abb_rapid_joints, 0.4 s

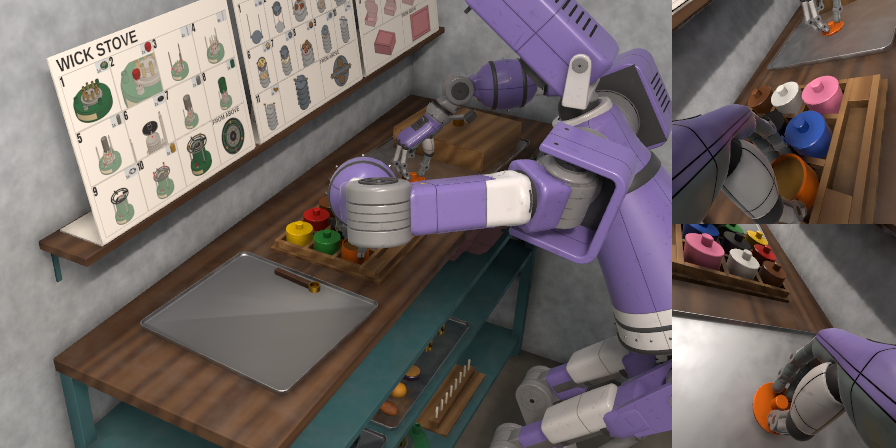R joints 90 71 -67 103 91 -50 -20, 518 -276 27, 0 0 -100, 71 71 0, 19, tips 15 30 124, 24 64 125, 6 64 125, -10 40 66. L joints 133 54 -117 122 67 -37 31, 478 107 46, 0 0 -100, -68 73 0, 48, tips 15 -15 124, 24 -78 125, 6 -79 125, -10 -42 56. Torso joints 346. Base. Camera -150 1377 924, 40 -76 -51, -88 -47 1
T_ROB_R: MoveAbsJ [90.2,71.2,-66.9,102.8,90.7,-49.6,-19.8], vmax, fine, tool0;
T_ROB_R: g_MoveTo 18.9;
T_ROB_R: Set_thumb [15.2,29.8,123.9];
T_ROB_R: Set_index [23.8,63.6,125.2];
T_ROB_R: Set_middle [5.9,63.9,124.9];
T_ROB_R: Set_ring [-10.0,40.4,66.1];
T_ROB_L: MoveAbsJ [133.2,54.4,-117.2,121.7,66.7,-37.2,31.2], vmax, fine, tool0;
T_ROB_L: g_MoveTo 48.1;
T_ROB_L: Set_thumb [15.1,-15.1,124.1];
T_ROB_L: Set_index [23.8,-77.7,125.1];
T_ROB_L: Set_middle [6.1,-78.8,125.3];
T_ROB_L: Set_ring [-10.3,-42.2,56.2];
Set_torso [346.0];
Set_base [0.0,0.0,0.0];

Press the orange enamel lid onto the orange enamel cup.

T_ROB_R: MoveAbsJ [90.1,71.1,-66.9,102.7,90.6,-49.5,-19.9], vmax, fine, tool0;
T_ROB_R: Set_thumb [15.3,29.7,123.9];
T_ROB_R: Set_index [23.8,63.1,125.2];
T_ROB_R: Set_middle [5.8,63.2,124.9];
T_ROB_R: Set_ring [-10.0,40.6,65.8];
T_ROB_L: MoveAbsJ [132.1,54.2,-117.2,121.3,65.5,-36.8,31.7], vmax, fine, tool0;
T_ROB_L: g_MoveTo 33.6;
T_ROB_L: Set_thumb [16.3,-32.9,121.2];
T_ROB_L: Set_index [22.7,-68.1,123.9];
T_ROB_L: Set_middle [6.1,-70.8,123.7];
T_ROB_L: Set_ring [-10.2,-41.8,56.4];
Set_base [0.0,-0.2,0.0];
